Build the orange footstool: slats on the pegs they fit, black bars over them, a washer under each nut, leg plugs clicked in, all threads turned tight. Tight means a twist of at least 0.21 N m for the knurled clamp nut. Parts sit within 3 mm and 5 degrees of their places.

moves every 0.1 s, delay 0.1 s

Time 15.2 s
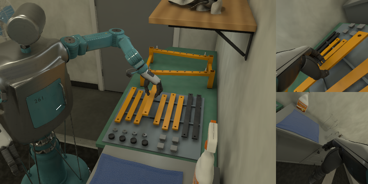C534 R399645380500600500572500430096t515488623i521606624m504606625e315618374 L517677518500600500404500527023t515473624i524435625m506435625e467631593

L503468516
L505480528500499500500
L507490540
L507496547
L508499551500499500500
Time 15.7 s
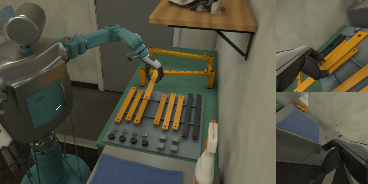C534 R399645380500600500572500431096t515488623i521606624m504606625e315618374 L519664532500600500403500526023t515473624i524435625m506435625e457626603

L509499553
L509499554500499501500e471494520
L509499554500499500500
L508499554500499500500
L508499555501499500500
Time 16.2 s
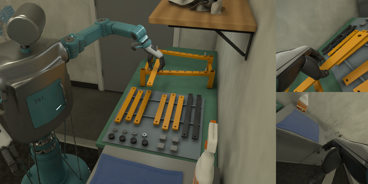C534 R399645380500600500572500431096t515488623i521606624m504606625e315619374 L524664560500600500403500524023t515473624i524435625m506435625e442622612

L509499554
L509499553500499500500
L508499554500498500500
L508499554e495502502
L508499553e498506501
